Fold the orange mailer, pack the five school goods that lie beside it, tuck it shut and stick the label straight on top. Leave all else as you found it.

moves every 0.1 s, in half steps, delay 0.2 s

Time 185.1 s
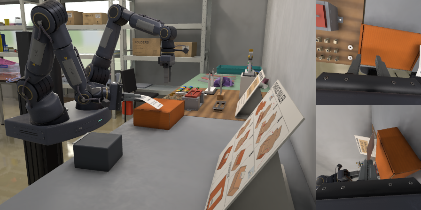C513 R482558533595511529487599505000e411480487 L511549579500600500472500404036e447467619

R536502591500504500500 L500530425500506500500
R527520571 L500540404502508499500e530518427
R515540550 L501544406500508500500e530522425
R501550525 L500562427500506500500
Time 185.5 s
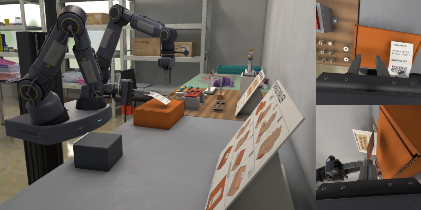C513 R491558554596511527487599505000e424483502 L511552572500600500470500405036e450468613

R493546509 L500576455
R493528503 L497564480
L498540494
L496526501
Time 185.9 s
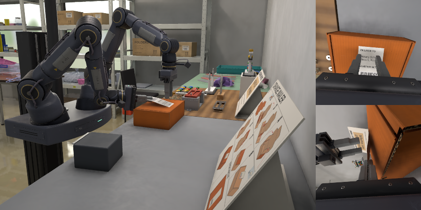C513 R493567561596511527487599505000e436492509 L512565556500600501466501406036e456473600

L498520501
L498510501
hold
hold
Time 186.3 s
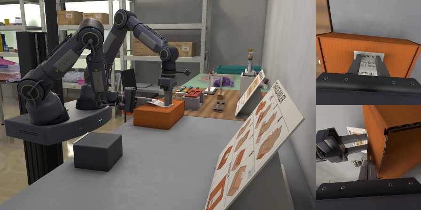C513 R492569561596511527487599505000e437493509 L512572555500600500466500406036e458475598

R497498499500500500510
R497498499500500500508
hold
hold
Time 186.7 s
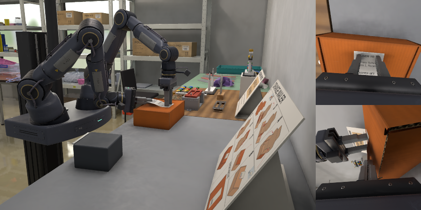C513 R492569561596511527487599505000e437493509 L512572555500600500466500406036e458475598

hold
hold
hold
hold
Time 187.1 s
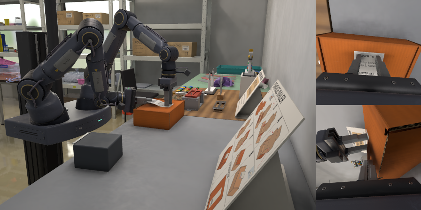C513 R492569561596511527487599505006e437493509 L512572555500600500466500406036e458475598

R490498502
R475496503
R465496503
R462496501
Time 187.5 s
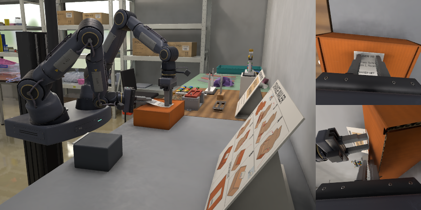C513 R491568561596511527487599505007e437493509 L512572555500600500466500406036e458475598

R462486484500500500540 L489496504
R463468452500500500540e455460466 L474476510
R465456423502496499540e426446438 L458474514
R468456416501492497540 L451496516
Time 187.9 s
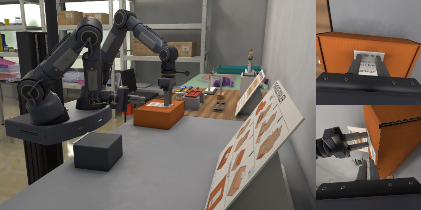C513 R484566558596512527487599505007e435491509 L511572556500600500466500406036e458474598

R474458409502490499540 L461518515
R477462410502488499538 L481524507
R478462412502488499500 L487506505
R477462410500488500500 L476476509
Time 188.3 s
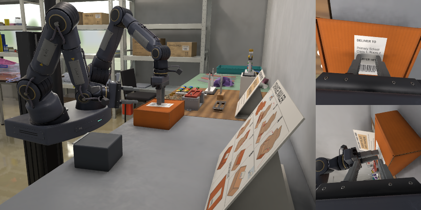C513 R478557540594511532487599505054e417480494 L503572559500600500466500406036e453470602

R479472433500490500500 L463472514
R487486466 L455494517
L464522513
L483530506
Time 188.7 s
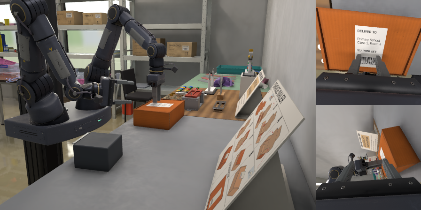C513 R473551524591510539487599505070e393473485 L497569561501600500466500406036e450468605

L494524502
R499498503
hold
hold
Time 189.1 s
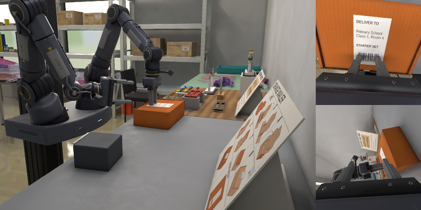C513 R473551524591510539487599505070e392473485 L494573562501600500466500406036e448468606

hold
L497472503
L497436510501500502540
L502416527500500500540
L502424551500500500540
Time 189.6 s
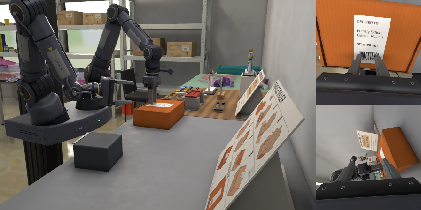C513 R474551524591510539487599505070e392474485 L494569562500600500466500406036e448467607

L505438571500500500540
L507452581
L508458585
L506458585
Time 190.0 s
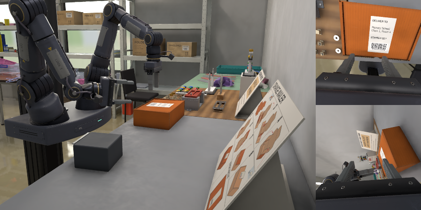C513 R473551524591510539487599505070e392473485 L495554573500600500466500406076e441464619

L506458585
L506462579
L504476552
L501490519
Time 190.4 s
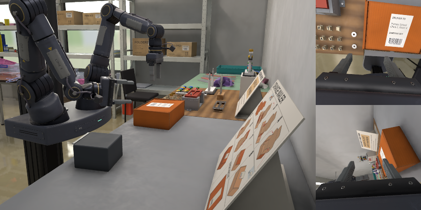C513 R473551524591510539487599505070e392473485 L496546591500600500466500406080e435464632

hold
hold
hold
hold
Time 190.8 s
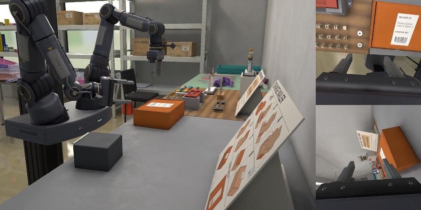C513 R473551524591510539487599505070e392473485 L497544595500600500466500406080e433464636

hold
L497500499
hold
hold
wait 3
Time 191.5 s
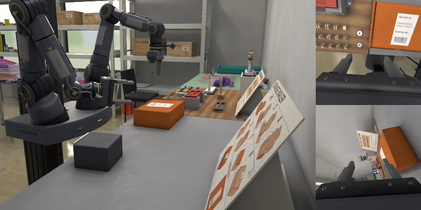C513 R473551524591510539487599505070e392473485 L497544595500600500466500406080e433464636

hold
hold
hold
hold
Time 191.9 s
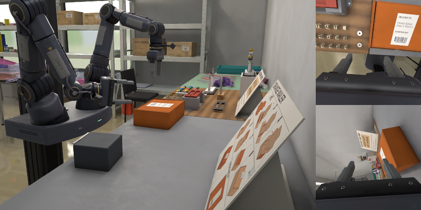C513 R473551524591510539487599505070e392473485 L497544595500600500466500406080e433464636

hold
hold
hold
hold
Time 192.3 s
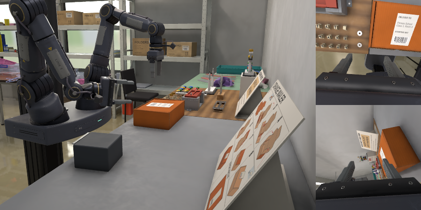C513 R473551524591510539487599505070e392473485 L497544595500600500466500406080e433464636

done
